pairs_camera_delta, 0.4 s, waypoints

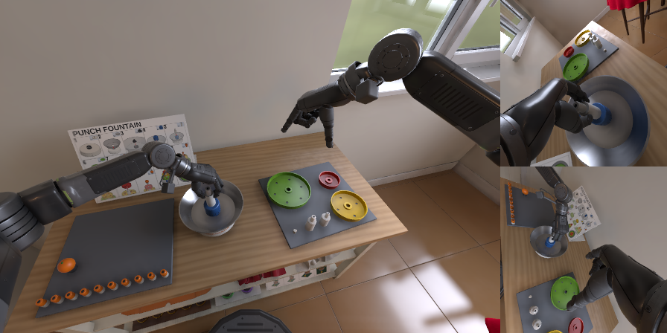R 138 -76 497, 0 69 72, -87 -36 34, 71, tips 15 -12 123, 15 105 124, 6 43 78, -10 39 68, -21 39 62. L -139 95 685, 0 69 72, -97 18 -18, 23, tips 16 -28 124, 24 -65 125, 6 -65 125, -10 -42 56, -22 -42 51. Base. Head 0 46. Camera 1459, 0 -69 -72

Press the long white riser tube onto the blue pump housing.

R: position x=+0 y=+0 z=+0 rotation rx=+0.0 ry=+0.0 rz=+0.0 grip=+1 thumb thumb_x=+0 thumb_y=+0 thumb_z=+0 index index_x=+0 index_y=+0 index_z=+0 middle middle_x=+0 middle_y=+1 middle_z=-4 ring ring_x=+0 ring_y=+0 ring_z=-2 little little_x=+0 little_y=+0 little_z=-2 | L: position x=+0 y=+0 z=-1 grip=+1 thumb thumb_x=+0 thumb_y=+1 thumb_z=+0 index index_x=+0 index_y=-2 index_z=+0 middle middle_x=+0 middle_y=-1 middle_z=+0 ring ring_x=+0 ring_y=+0 ring_z=+0 little little_x=+0 little_y=+0 little_z=+0 | base forward=+0 left=+0 turn_left=+0.0
